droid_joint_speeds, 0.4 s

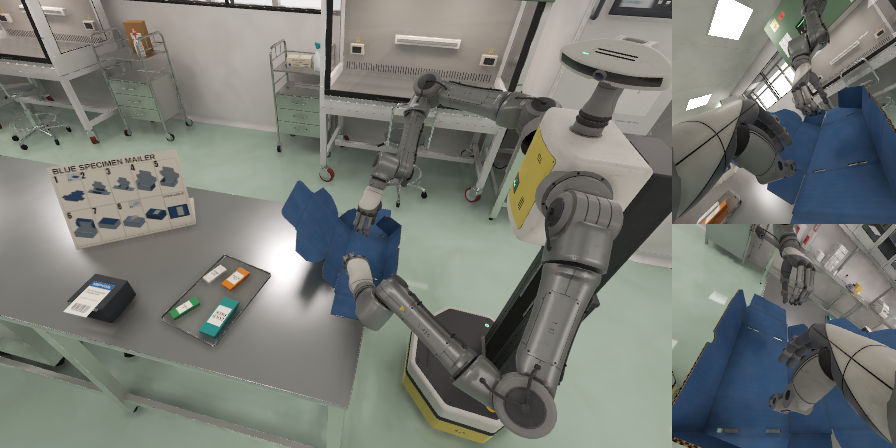R joints 82 47 -109 115 49 -20 34, 544 -18 97, 0 0 -100, 25 97 0, 52, tips 13 17 134, 25 85 135, 7 85 135, -12 86 131. L joints 6 53 -20 117 101 -32 -51, 542 211 106, 31 -53 -79, -40 68 -61, 22, tips 15 -31 134, 25 -70 135, 6 -68 135, -11 -67 132. Torso joints 782. Base. Camera 427 874 894, 20 -72 -66, -96 -29 3

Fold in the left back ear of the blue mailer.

[-0.13, -0.17, -0.11, -0.24, 0.00, 0.17, -0.20, 0.34, -0.003, -0.022, -0.002, 0.000, 0.023, 0.000, 0.000, 0.023, 0.000, 0.000, 0.023, 0.000, 0.04, -0.41, 0.48, -0.77, 0.69, -0.56, -0.95, 0.91, 0.000, -0.012, 0.000, 0.000, 0.014, 0.000, 0.000, 0.013, 0.000, 0.000, 0.018, 0.000, 0.000, 0.000, 0.000, 0.000]
